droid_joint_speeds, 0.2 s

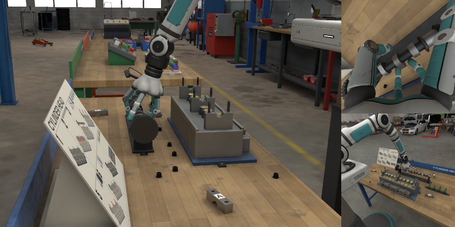R joints 17 61 90 12 10 155, 670 -179 88, 31 -6 -95, -95 6 -31, 52, tips 0 -34 147, 113 -37 129, 20 27 147, -20 28 146, -113 -37 129. Torso joints 862. Base. Camera 789 1182 466, -16 -95 -26, -99 17 1

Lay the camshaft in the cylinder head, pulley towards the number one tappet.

[0.00, 0.00, 0.00, 0.01, 0.00, -0.01, 0.68, 0.000, 0.010, 0.000, 0.000, 0.000, 0.000, 0.000, 0.000, 0.000, 0.008, -0.008, -0.001, 0.000, 0.000, 0.000, 0.000, 0.000, 0.000, 0.00]
